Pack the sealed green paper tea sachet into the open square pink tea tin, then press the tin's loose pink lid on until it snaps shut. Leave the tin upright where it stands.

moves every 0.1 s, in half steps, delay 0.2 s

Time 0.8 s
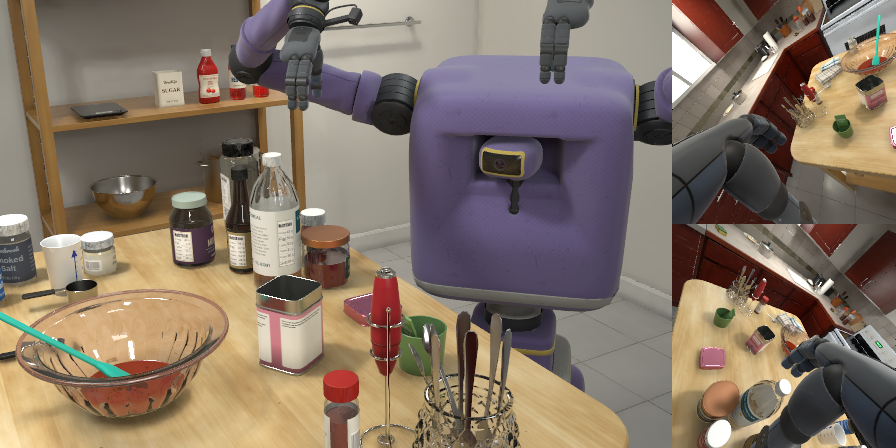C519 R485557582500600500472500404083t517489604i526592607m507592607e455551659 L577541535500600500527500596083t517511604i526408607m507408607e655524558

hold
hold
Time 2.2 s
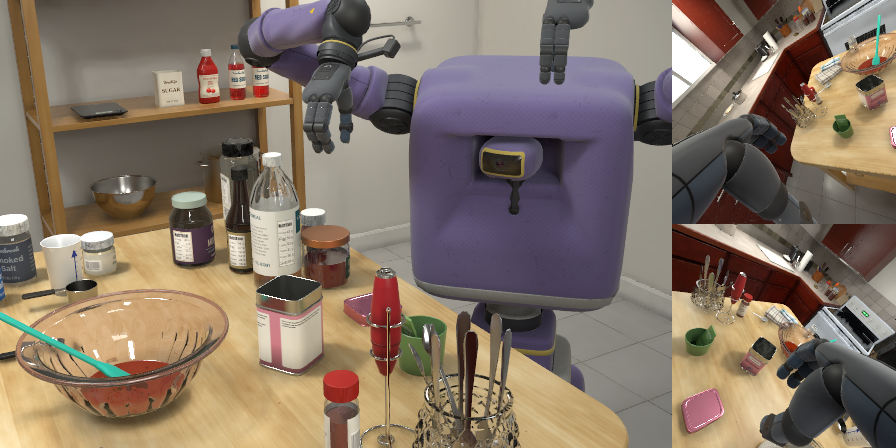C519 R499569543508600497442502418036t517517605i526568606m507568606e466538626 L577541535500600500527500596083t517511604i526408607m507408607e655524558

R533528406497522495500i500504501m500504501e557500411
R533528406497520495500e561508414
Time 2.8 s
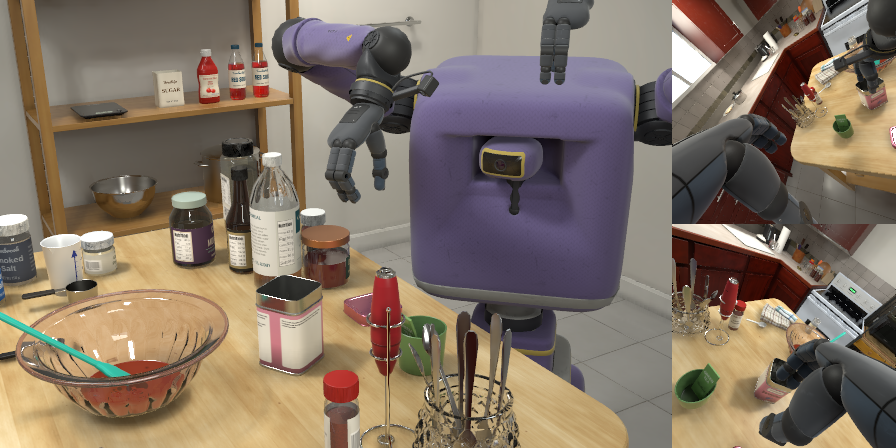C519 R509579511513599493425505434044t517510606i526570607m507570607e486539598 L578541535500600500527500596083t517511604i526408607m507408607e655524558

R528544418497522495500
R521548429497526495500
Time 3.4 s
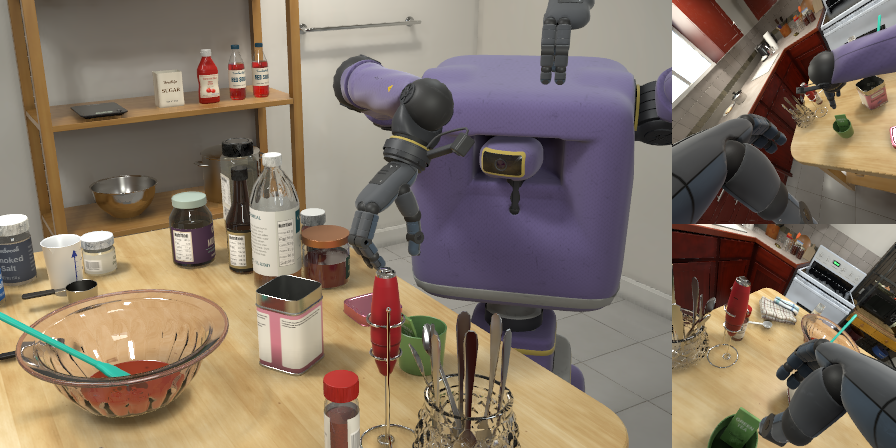C519 R517595489516598487411509456044t517510606i526570607m507570607e511554580 L578541535500600500527500596083t517511604i526408607m507408607e655524558

R499504503
hold
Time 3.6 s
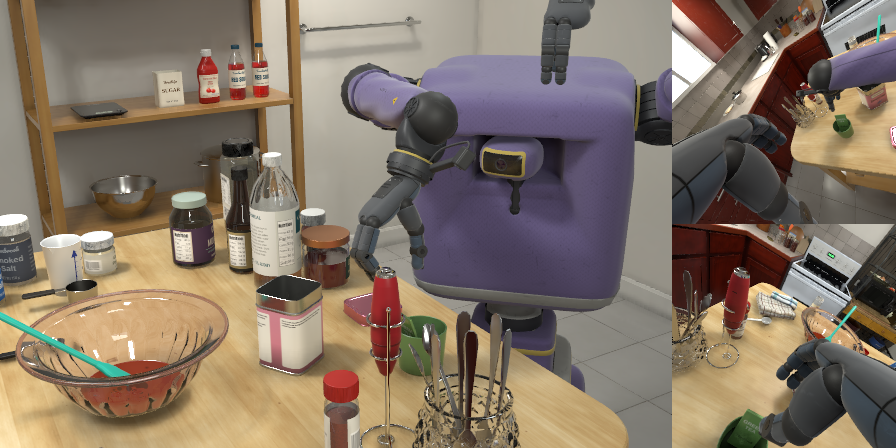C519 R517597488517597485409510459044t517510606i526570607m507570607e512555579 L578541535500600500527500596083t517511604i526408607m507408607e655524558

R500498504
R500500504t500505500i500495500m500495500
R502512506500502500500
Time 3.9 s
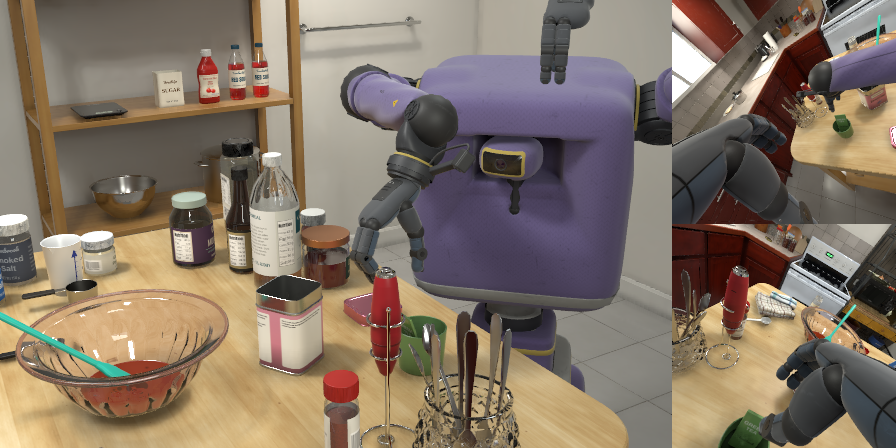C519 R517597488517597485409509459044t517510606i526570607m507570607e512556579 L578541535500600500527500596083t517511604i526408607m507408607e655524558

R504530507t500505500i500495500m500495500
R507546507t500505500i500495500m500495500
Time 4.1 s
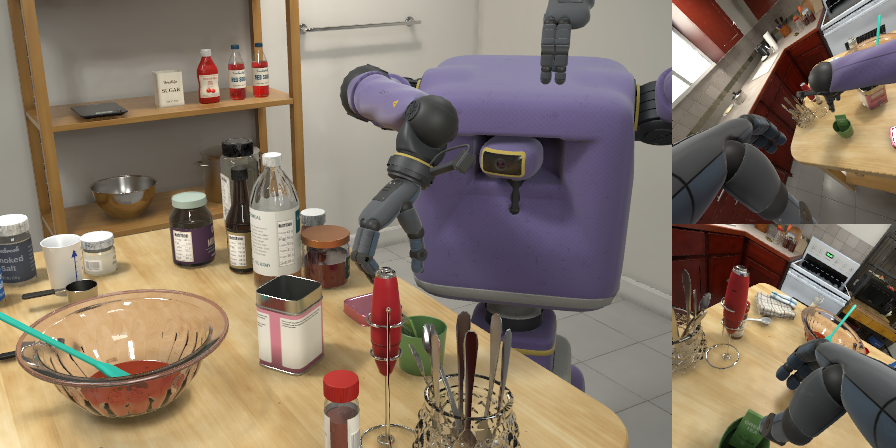C519 R517598488517597485409509459038t517513606i526567607m507567607e511556579 L578541535500600500527500596083t517511604i526408607m507408607e655524558

R507554507502500499500i500495500m500495500
R505550508t500505500i500494500m500494500e503522493
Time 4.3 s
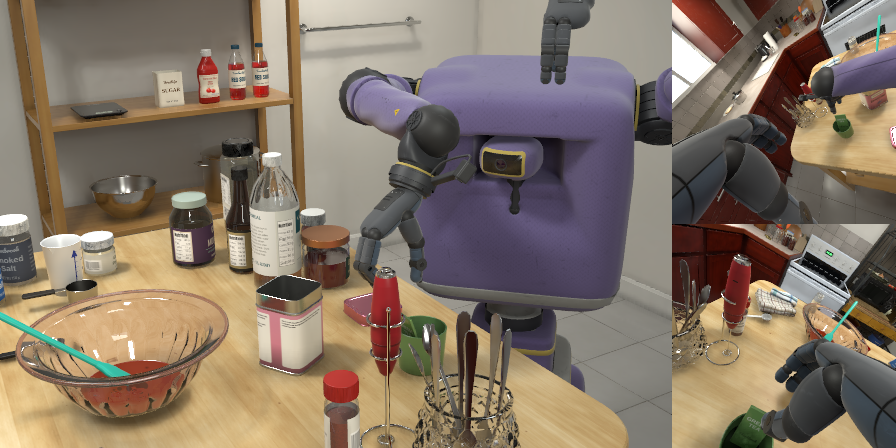C519 R518603488517597485409509460033t517516606i526564607m507564607e510558579 L578541535500600500527500596083t517511604i526408607m507408607e655524558

R507540507t500505500i500494500m500494500
R504528507t500505500i500494500m500494500
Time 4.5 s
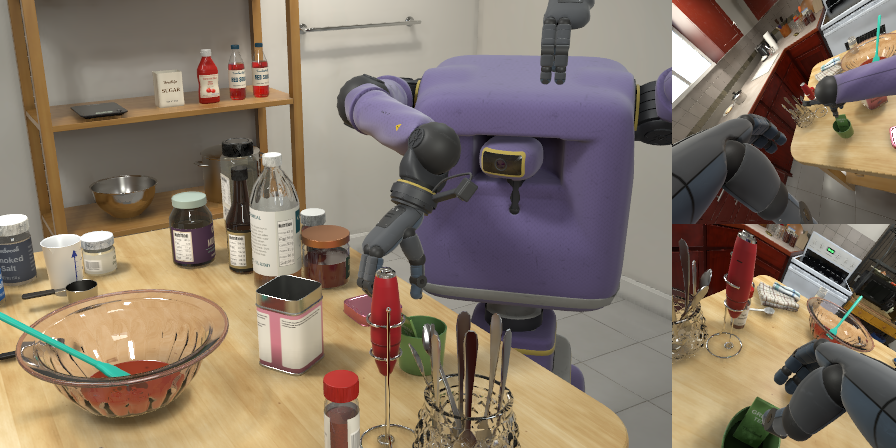C519 R518610489517598486409510460027t517518606i526561607m507561607e510560578 L578541535500600500527500596083t517511604i526408607m507408607e655524558

R502524506t500505500i500494500m500494500
R500512504t500505500i500494500m500494500
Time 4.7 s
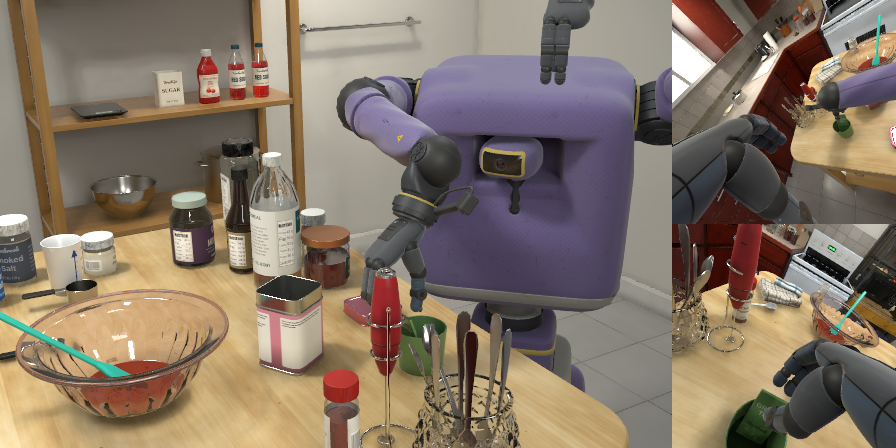C519 R519613489517597486409510460020t517521606i526557607m507557607e510561578 L578541535500600500527500596083t517511604i526408607m507408607e655524558

Rt500506500i500494500m500494500
Rt500506500i500494500m500494500
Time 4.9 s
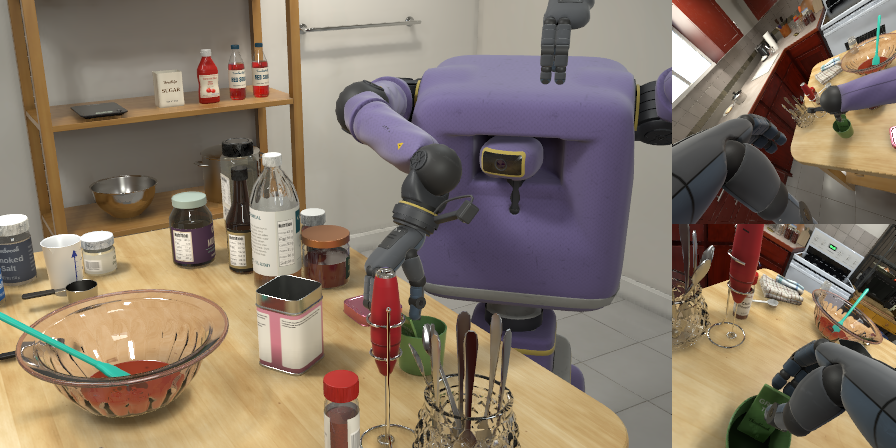C519 R519615489517598486409510460014t517524606i526553607m507553607e509562578 L578541535500600500527500596083t517511604i526408607m507408607e655524558

Rt499506500i500494500m500494500
Rt499506500i500495500m500495500
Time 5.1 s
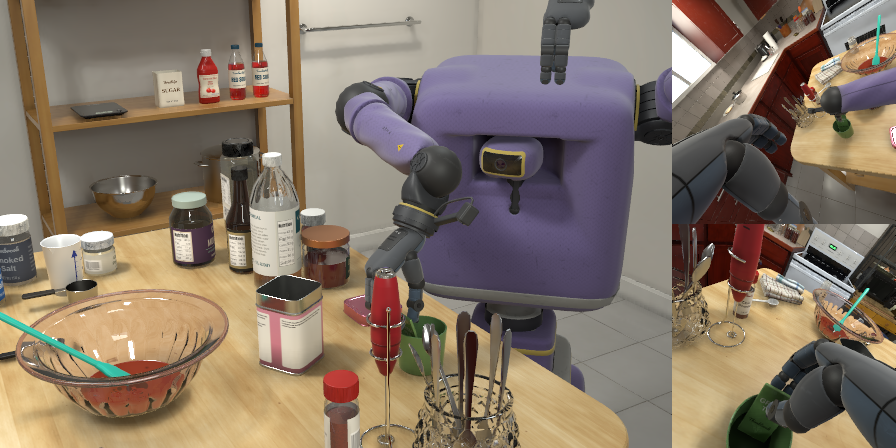C519 R519615489517598486409510460007t517527606i526549607m507549607e509562578 L578541535500600500527500596083t517511604i526408607m507408607e655524558

Rt500504499i500498499m500498499
Rt501507498i500496498m500498499
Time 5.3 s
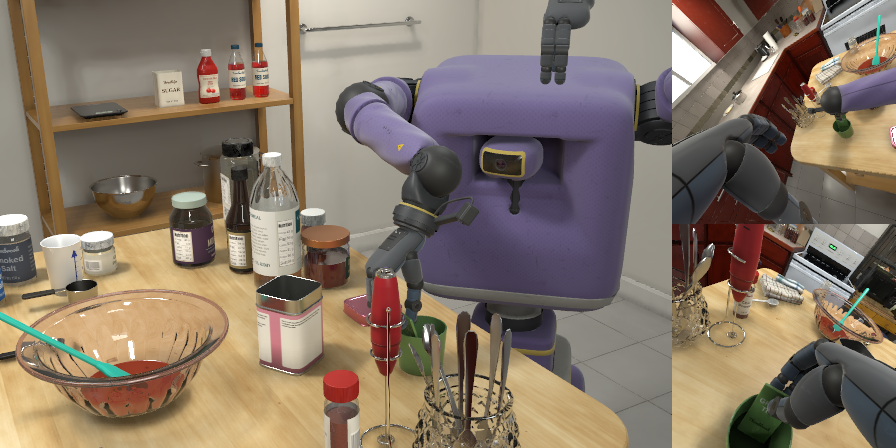C519 R519615489517598486409510460002t517529607i526547607m507547607e509562578 L578541535500600500527500596083t517511604i526408607m507408607e655524558

Rt501512495i500493496m500496498
Rt502516494i500490495m500494497
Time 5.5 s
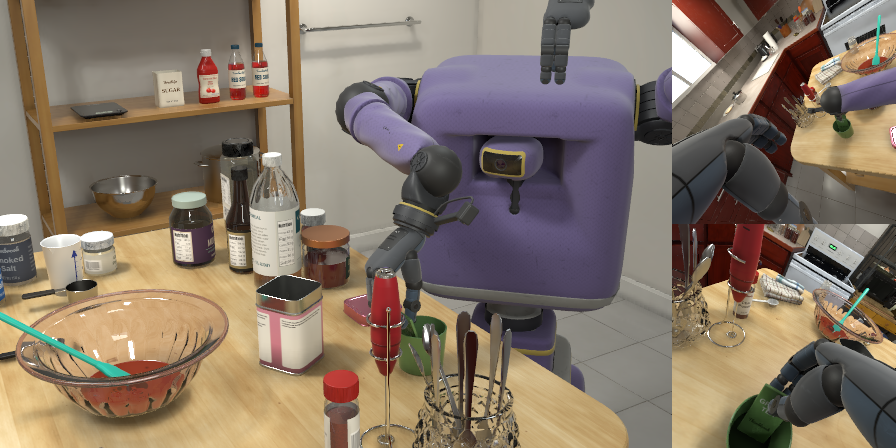C519 R519615489517597486409510460001t517530606i526547607m507547607e509562578 L578541535500600500527500596083t517511604i526408607m507408607e655524558

hold
Ri500489494m500494497
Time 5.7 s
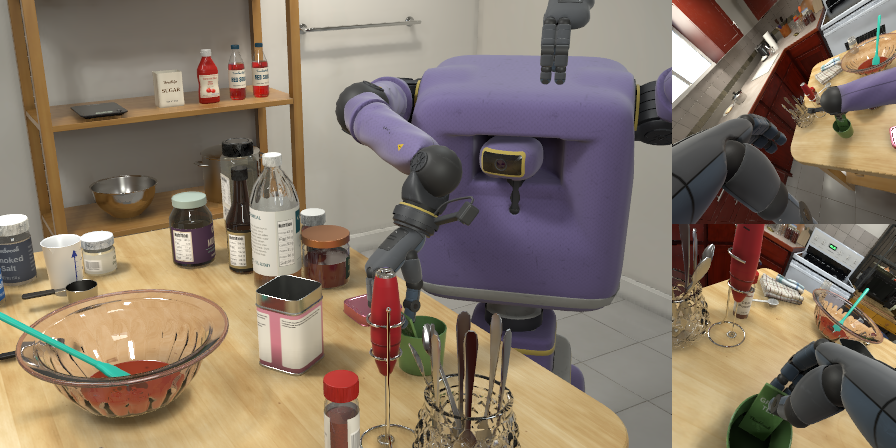C519 R519615489517597486409510460000t517531606i526546607m507546607e509562578 L578541535500600500527500596083t517511604i526408607m507408607e655524558

R500496507i500489495
hold
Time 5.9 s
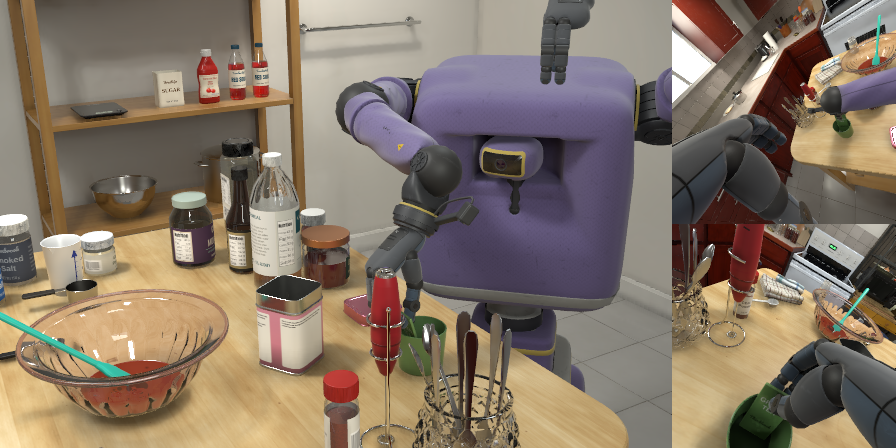C519 R519615489517597486409510460000t517531606i526546606m507546606e509562578 L578541535500600500527500596083t517511604i526408607m507408607e655524558

hold
hold
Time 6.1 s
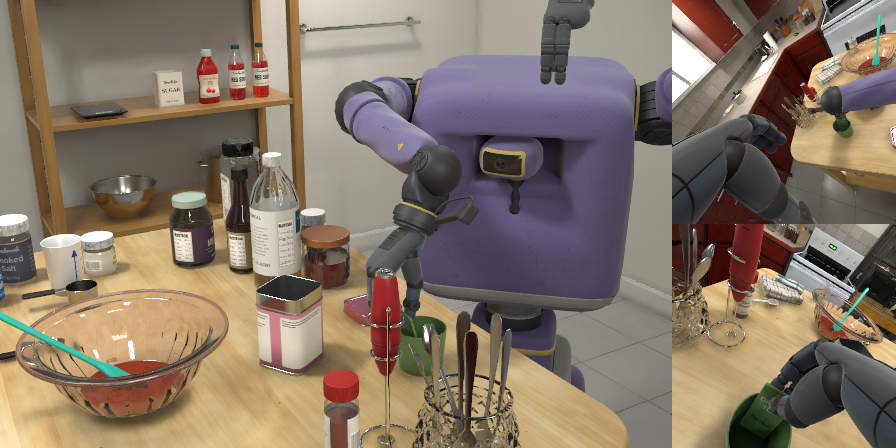C519 R519615490517597486409510460000t517531606i526546606m507546606e509562578 L578541535500600500527500596083t517511604i526408607m507408607e655524558

R501470502
R501440502
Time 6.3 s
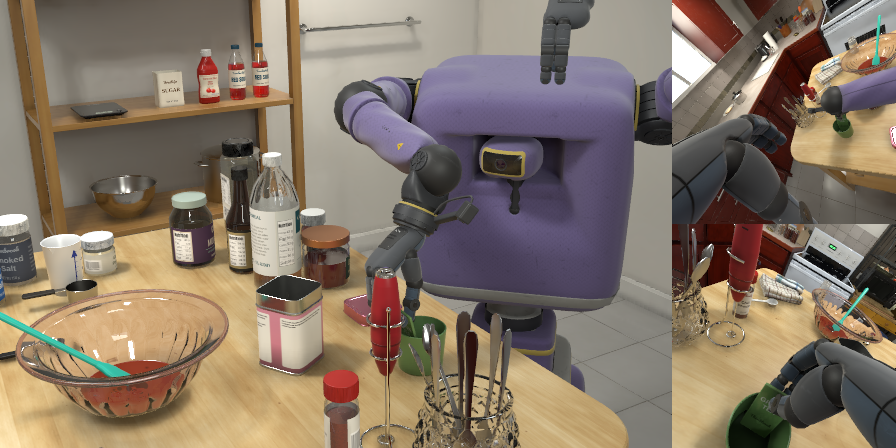C519 R519615490517597486409510460000t517531606i526546606m507546606e509562578 L578541535500600500527500596083t517511604i526408607m507408607e655524558

R502414503498502504500
R502400506496506509500
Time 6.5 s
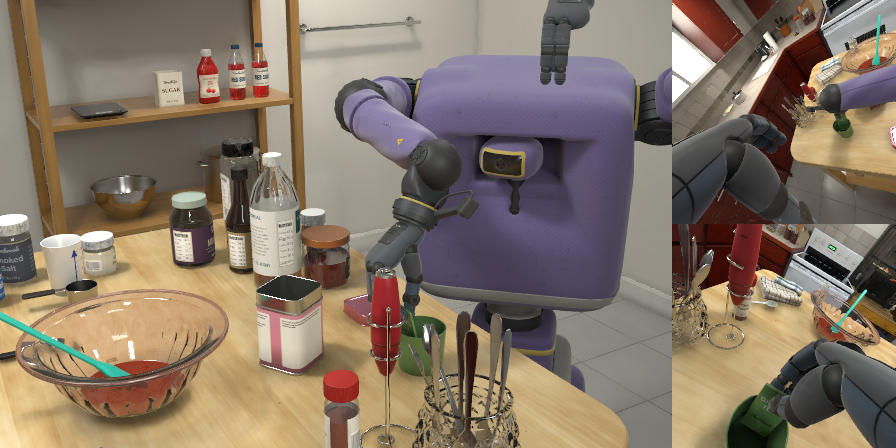C519 R519609489517597486409510460000t517531606i526546606m507546606e509559579 L578541535500600500527500596083t517511604i526408607m507408607e655524558

R499390506498508511500
R487394506496508512500e538460504
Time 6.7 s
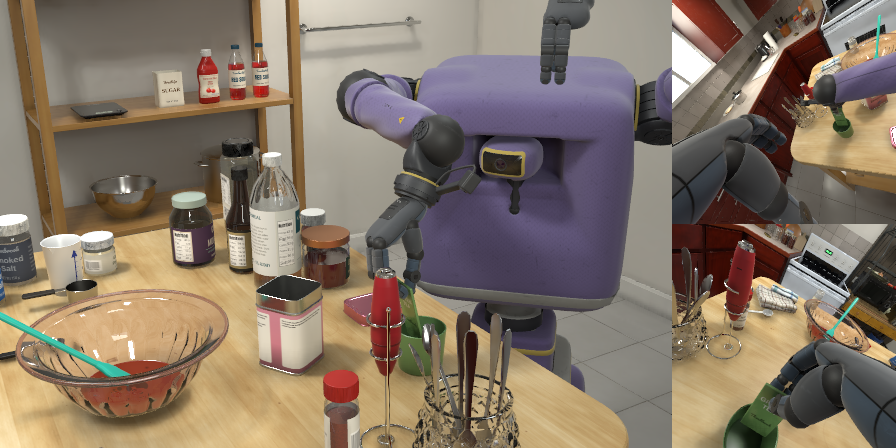C519 R519599490514598484408507462000t517531606i526546606m507546606e511555579 L578541535500600500527500596083t517511604i526408607m507408607e655524558

R455422515496510512500
R421452524494510513500
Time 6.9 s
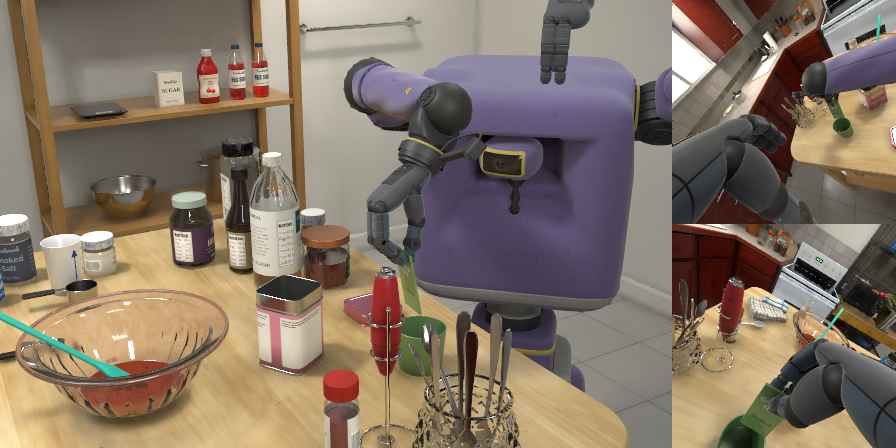C519 R518587490509598483407502464000t517531606i526546606m507546606e515550580 L578541535500600500527500596083t517511604i526408607m507408607e655524558

R398482529496510512500
R392496528495508510500
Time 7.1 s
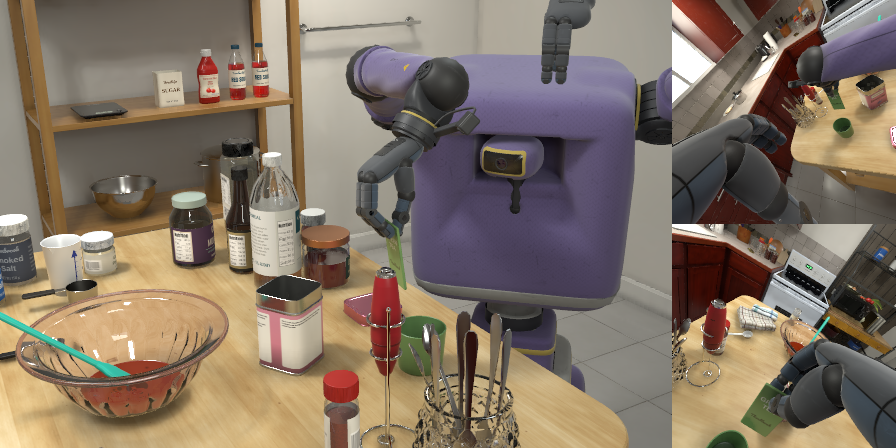C519 R510582492504598481405497468000t517531606i526546606m507546606e510547582 L578541535500600500527500596083t517511604i526408607m507408607e655524558

R400502528496508509500e444494524
R410502526496508509500
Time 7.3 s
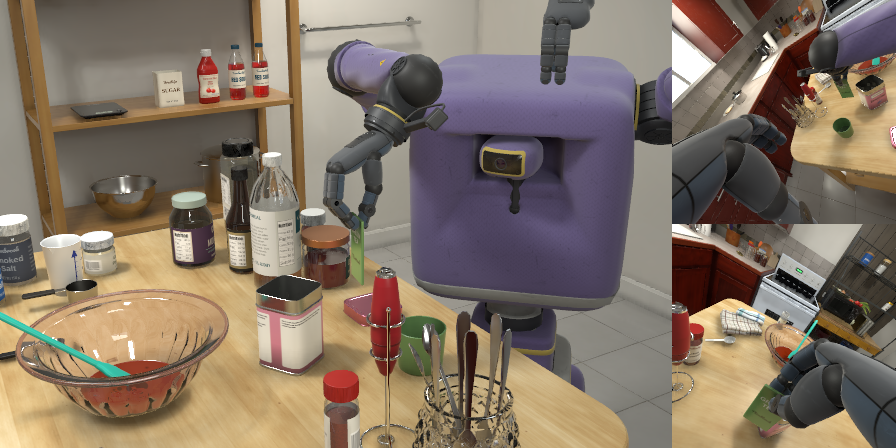C519 R498582494499598479405493471000t517531606i526546606m507546606e502546585 L578541535500600500527500596083t517511604i526408607m507408607e655524558

R430500521497506507500
R450498515499504506500
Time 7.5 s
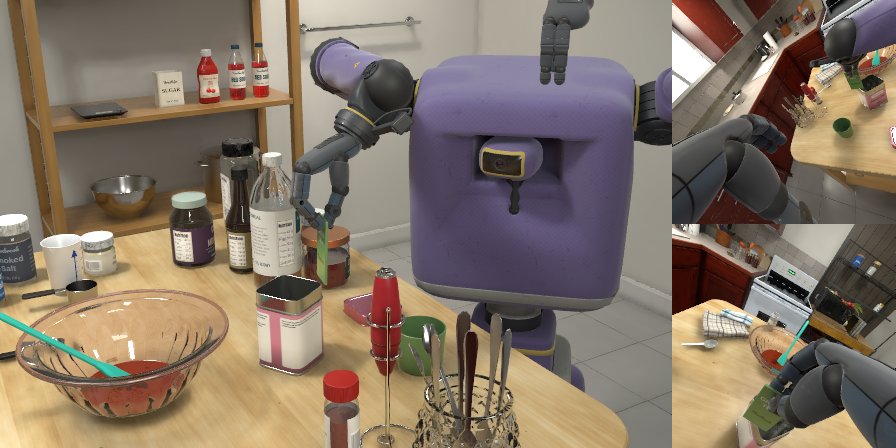C519 R488582497495597478404489474000t517531606i526546606m507546606e497545588 L578541535500600500527500596083t517511604i526408607m507408607e655524558

R474498512
hold
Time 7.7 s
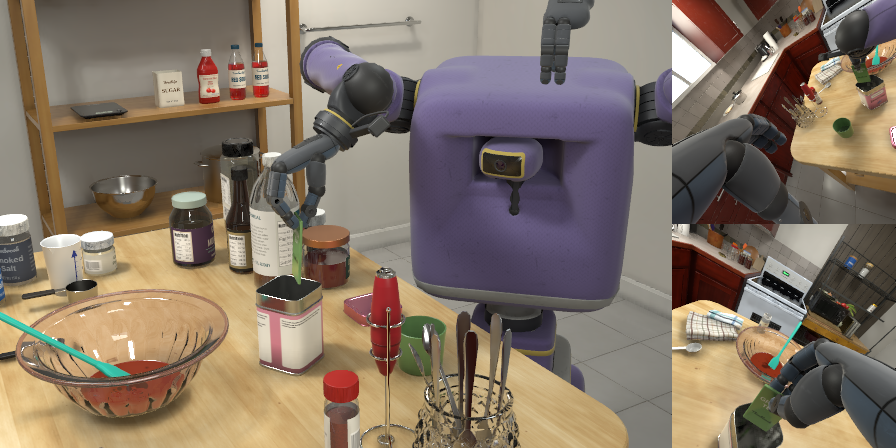C519 R482582498493597477404487476000t517531606i526546606m507546606e493545590 L577541535500600500527500596083t517511604i526408607m507408607e655524558

hold
hold
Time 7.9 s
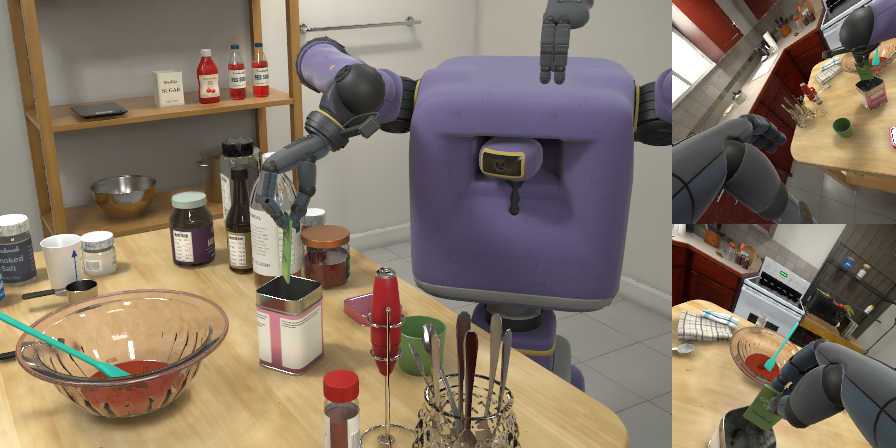C519 R481582499492597478404487476000t517531606i526546606m507546606e493545591 L578541535500600500527500596083t517511604i526408607m507408607e655524558

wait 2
R503498501
hold
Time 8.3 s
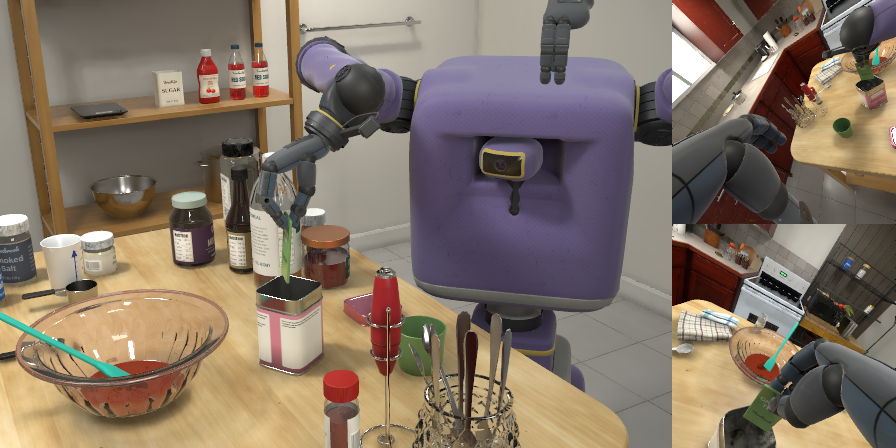C519 R481582499492597478404487476000t517531606i526546606m507546606e493545590 L577541535500600500527500596083t517511604i526408607m507408607e655524558

hold
hold
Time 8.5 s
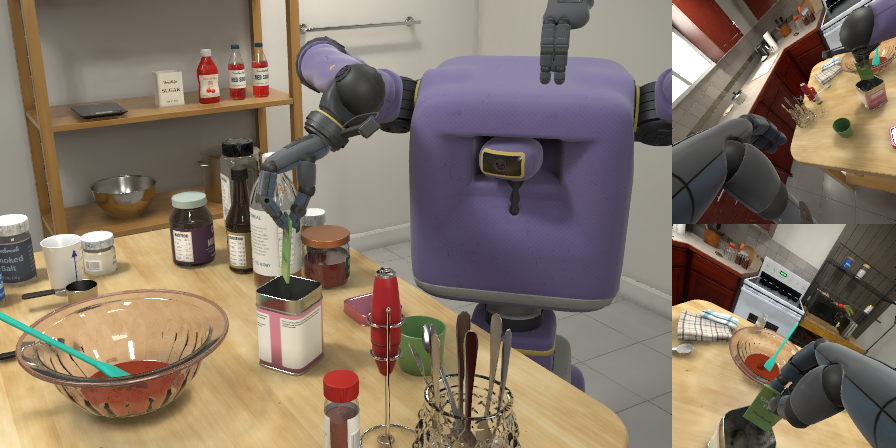C519 R481582498492597478404487476000t517531606i526546606m507546606e493545590 L577541535500600500527500596083t517511604i526408607m507408607e655524558

R502514503500500493500
R504536502501500487500
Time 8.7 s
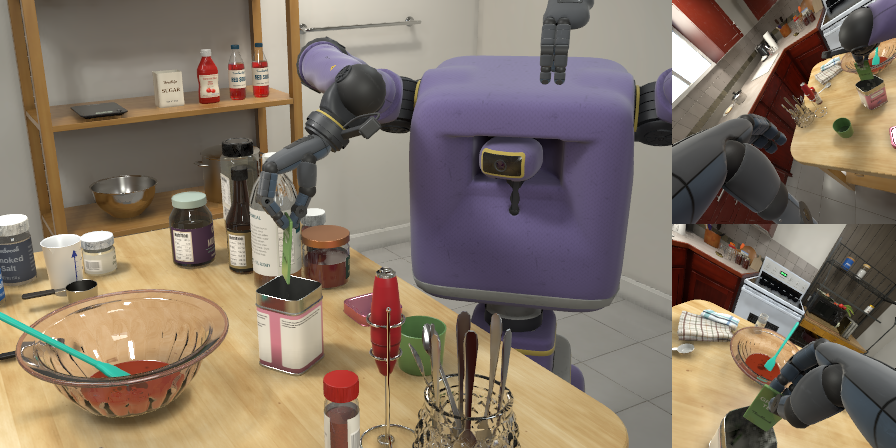C519 R481582498492597478404487476000t517531606i526546606m507546606e493545590 L578541535500600500527500596083t517511604i526408607m507408607e655524558

R503560501501500487500
R503572501502500492500e495532492
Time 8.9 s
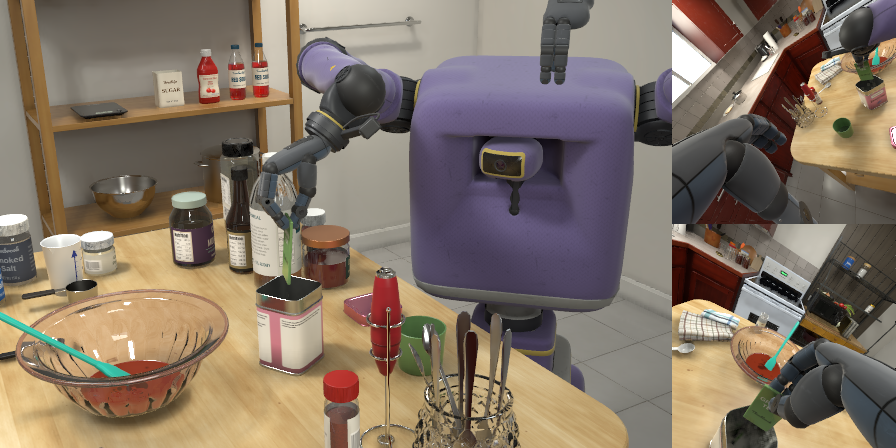C519 R481585498496597478403490476000t517531606i526546606m507546606e492547590 L578541535500600500527500596083t517511604i526408607m507408607e655524558

R502572503
R502564503
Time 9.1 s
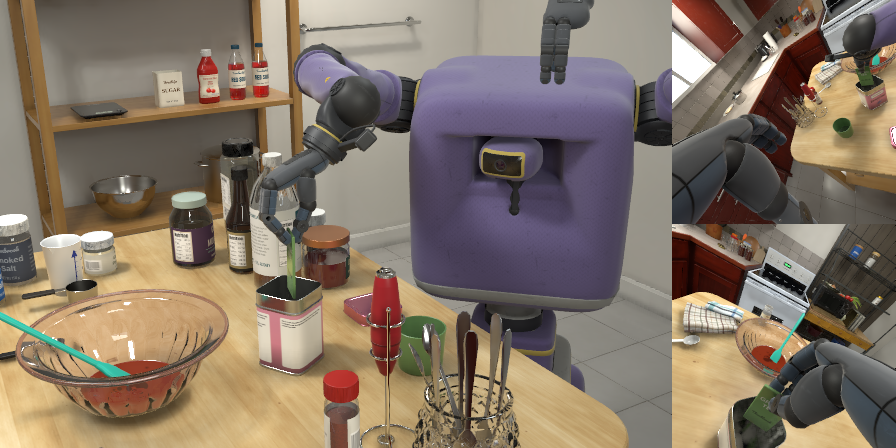C519 R482592498500598479403495476000t517531606i526546606m507546606e491550589 L578541535500600500527500596083t517511604i526408607m507408607e655524558

R500554504
R499540503
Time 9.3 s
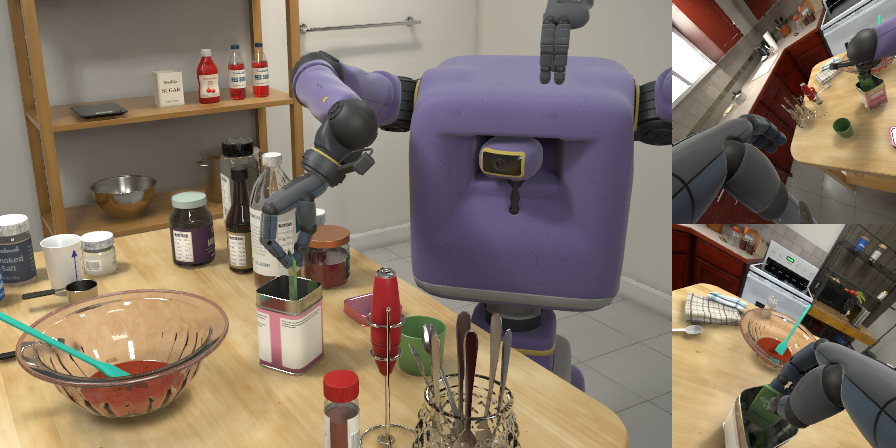C519 R482600498501598479403495476000t517531606i526546606m507546606e490553589 L578541535500600500527500596083t517511604i526408607m507408607e655524558

R500530504
R502526503
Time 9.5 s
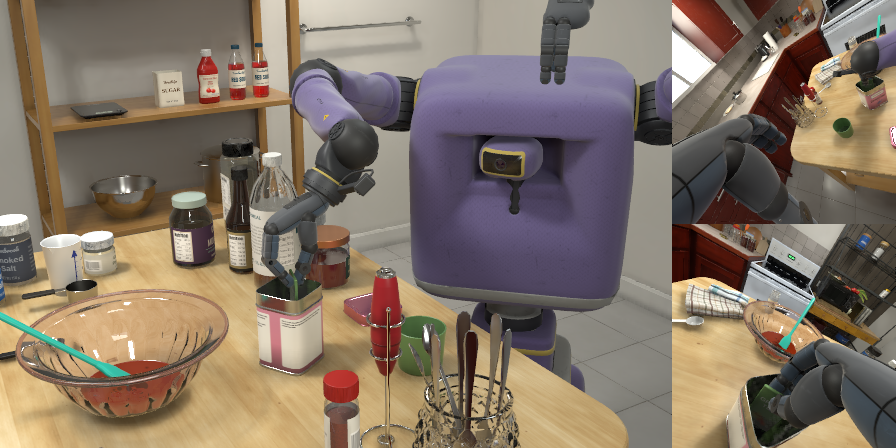C519 R481606498500598479403495476000t517531606i526546606m507546606e489555588 L578541535500600500527500596083t517511604i526408607m507408607e655524558

R502514503
hold
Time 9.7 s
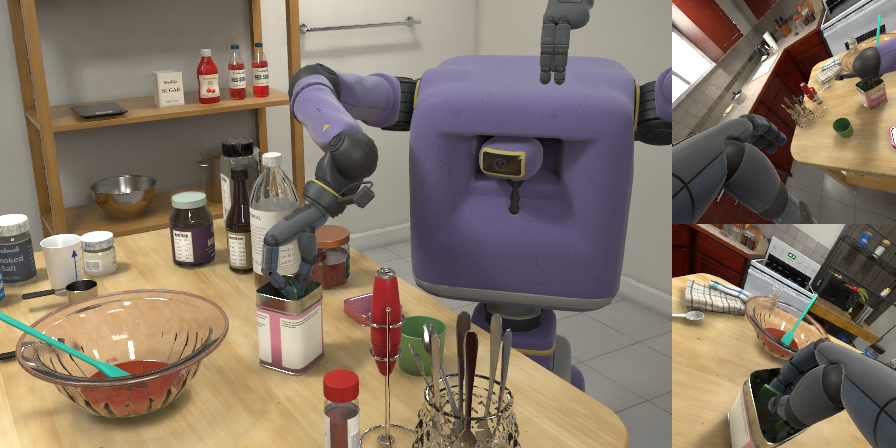C519 R481609498500598479403495476000t517531606i526546606m507546606e489557588 L578541535500600500527500596083t517511604i526408607m507408607e655524558

hold
hold
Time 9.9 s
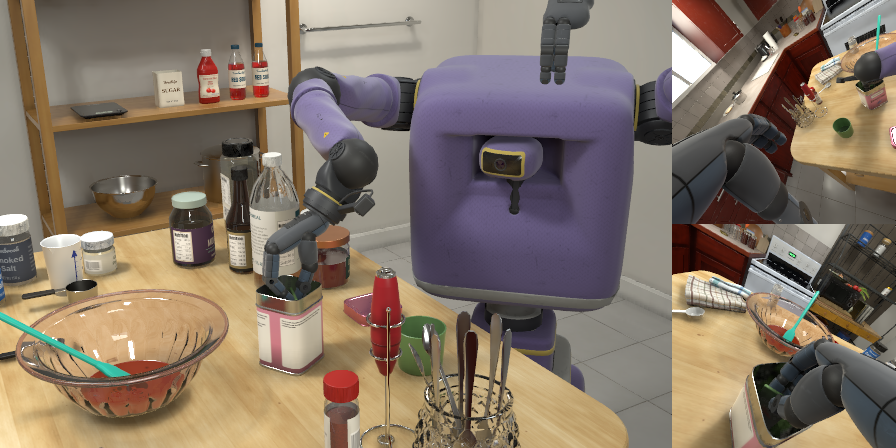C519 R482611498500598479403495476000t517531606i526546606m507546606e489557588 L578541535500600500527500596083t517511604i526408607m507408607e655524558

R501496502t500508498i500495498m500497499
Rt500501500i500501500m500501500
Rt500498500i500502500m500502500
Rt500496500i500504500m500504500
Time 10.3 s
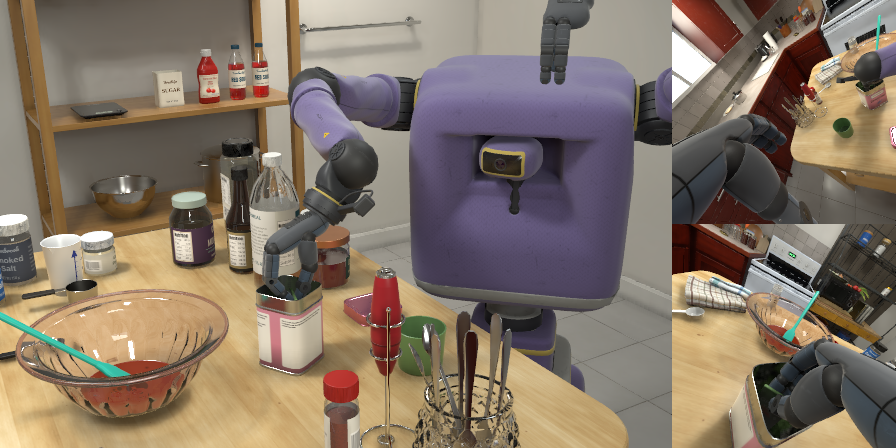C519 R481610498500598479403495476000t517530606i526546607m507546607e489557588 L578541535500600500527500596083t517511604i526408607m507408607e655524558

Rt500493500i500508500m500508500
hold
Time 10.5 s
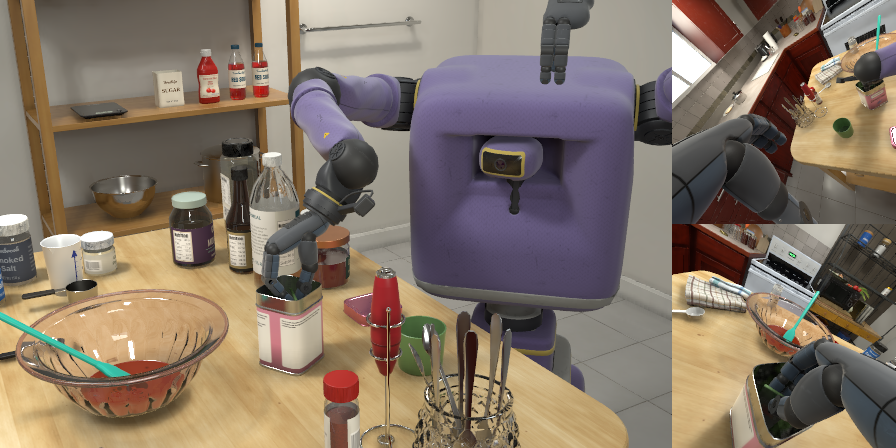C519 R481610498500598479403495476004t517529606i526548607m507548607e489557588 L578541535500600500527500596083t517511604i526408607m507408607e655524558

Rt500498500
Ri500501500m500501500
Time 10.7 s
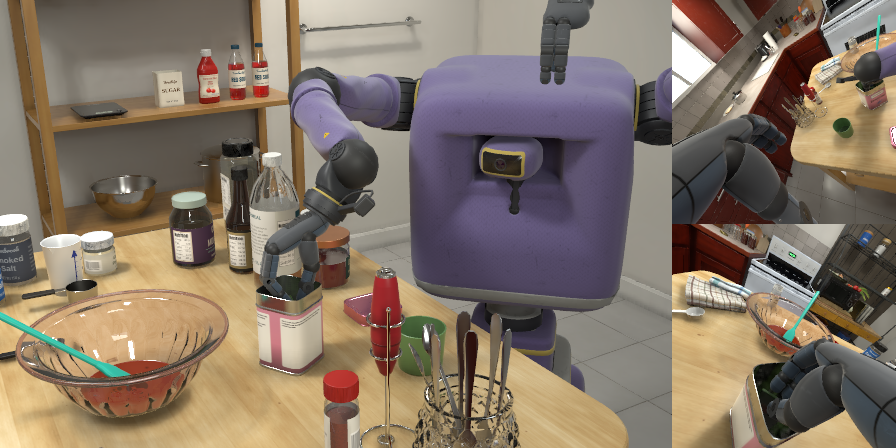C519 R481610498500598479403495476013t517525606i526554607m507554607e489557588 L578541535500600500527500596083t517511604i526408607m507408607e655524558

hold
hold
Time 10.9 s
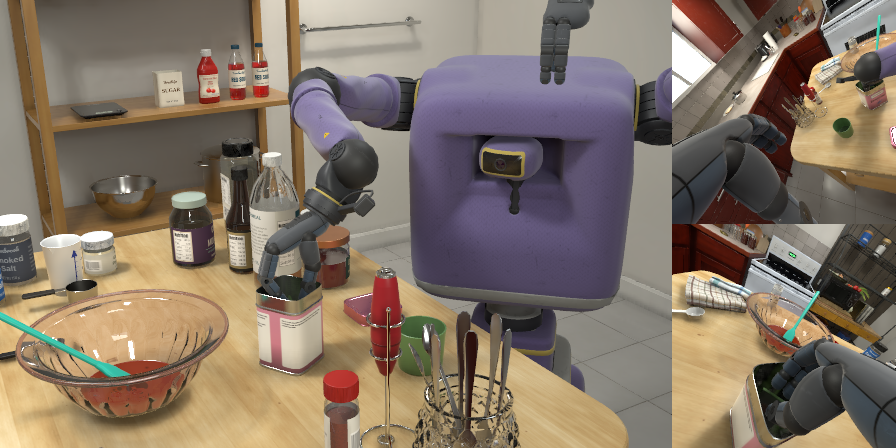C519 R482610498500598479403495476015t517524606i526555607m507555607e489557588 L578541535500600500527500596083t517511604i526408607m507408607e655524558

R502486503
R502466503
